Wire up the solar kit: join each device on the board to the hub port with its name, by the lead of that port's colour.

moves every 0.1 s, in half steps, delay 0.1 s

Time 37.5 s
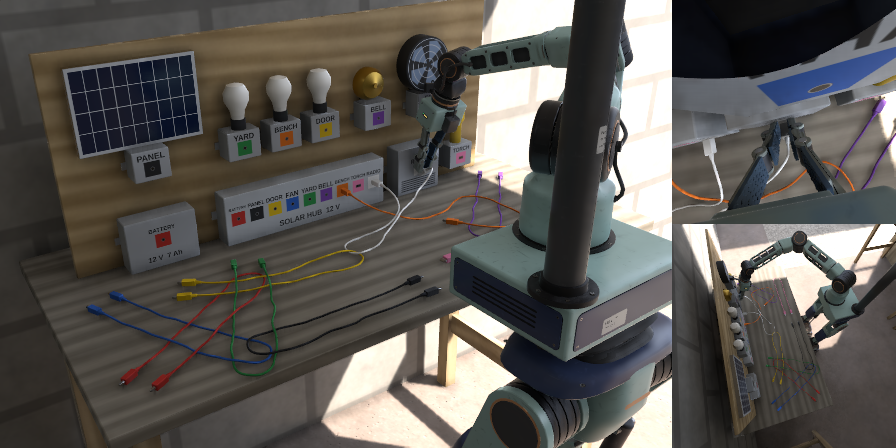C525 R552654655480593531584500554015e619567567

R483500528
hold
R483500528
hold
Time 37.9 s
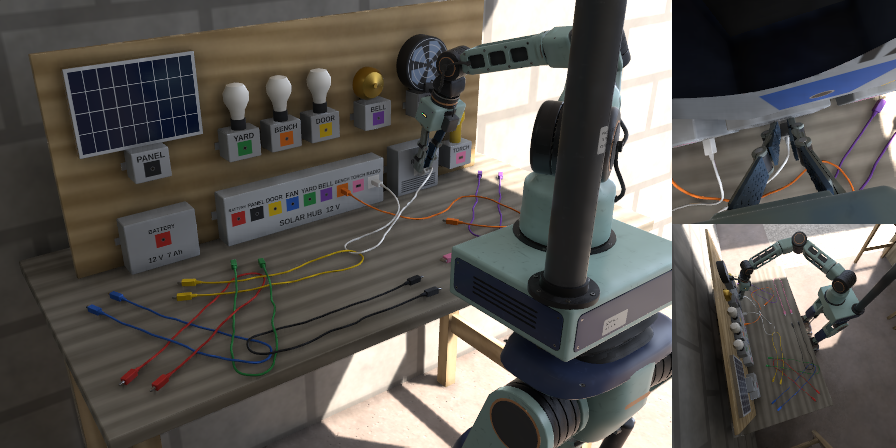C525 R552654655481594529584500554015e618567568

hold
R494500511
R503500495507498505500
R507500494500498510500
R505498497493500514500
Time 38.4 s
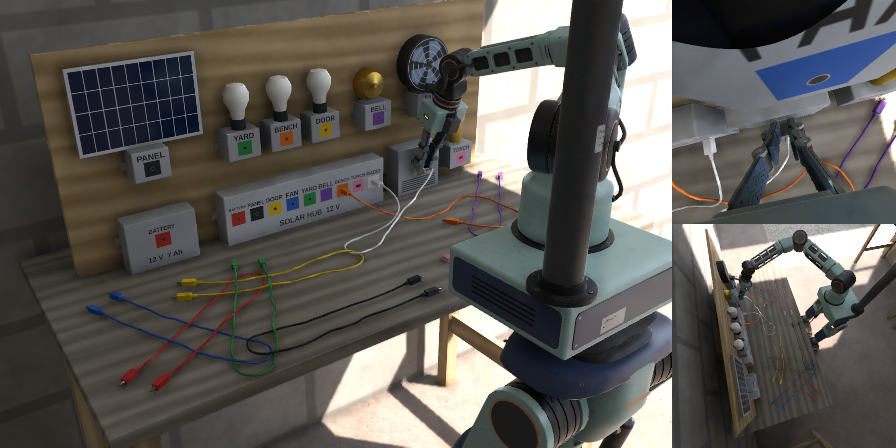C525 R553654654477592531584503555015e622567566

R501500506494500511500
R494502511
R493500514500500500500
R489498517
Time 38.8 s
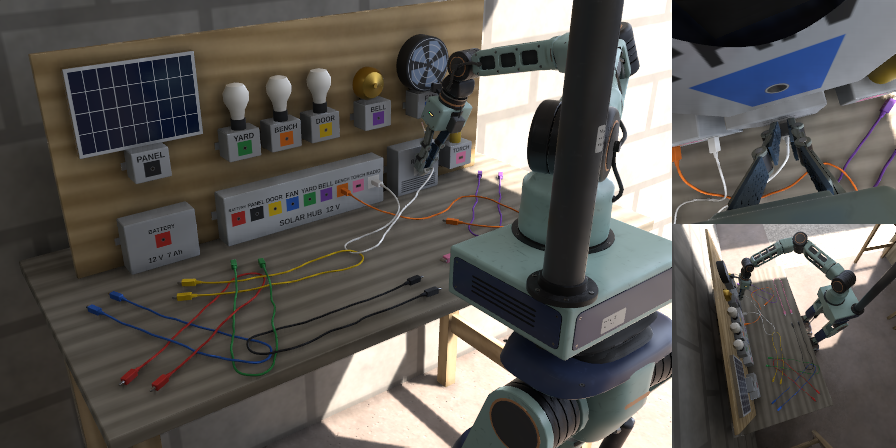C525 R553654655473592528584509554015e623570566

hold
hold
R486500521
R483500526
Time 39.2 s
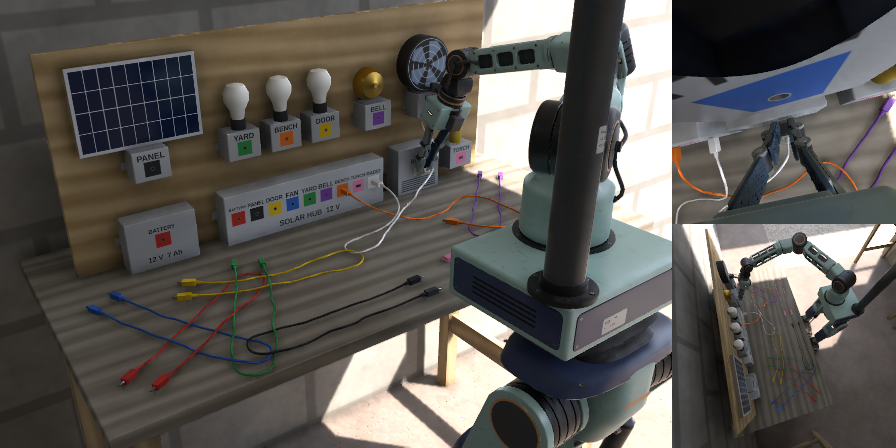C525 R553654655474593526584509554015e621570567

R483500528
hold
hold
R492500510514500497500
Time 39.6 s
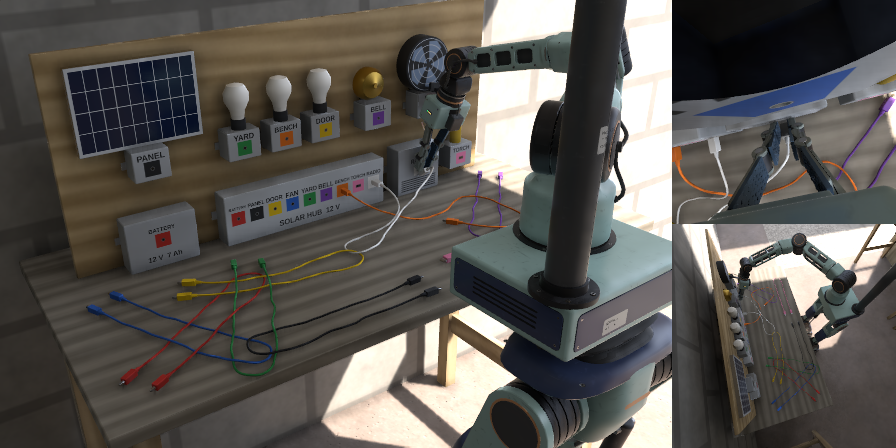C525 R553654655474593525584509554015e620571568

R499500494518500488500
R500500490517498484500e504466491
R498498492511498483500
R496500503
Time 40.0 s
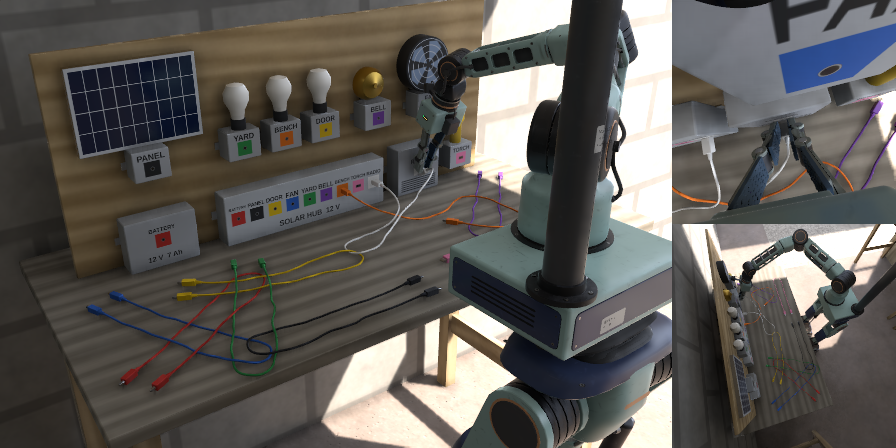C525 R552654654483592536584494555015e620564566

R492500510
R492502512
R489500517
hold
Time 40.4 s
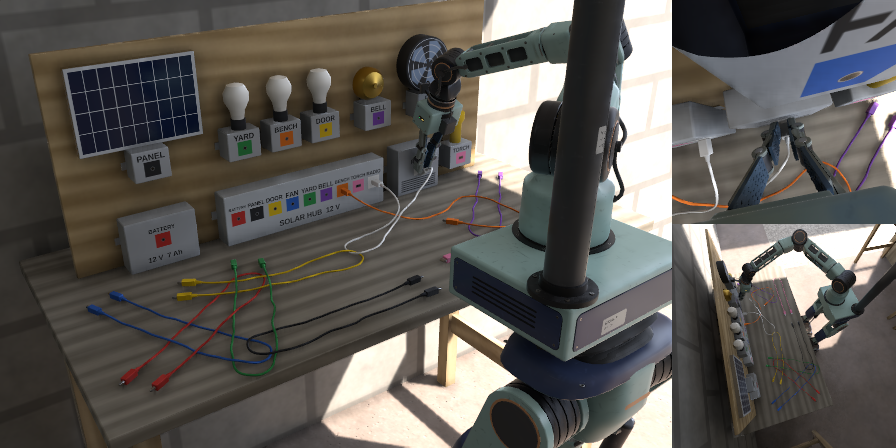C525 R552653655486593535584493554015e618564567

hold
R488500521
R485500526
R483502528
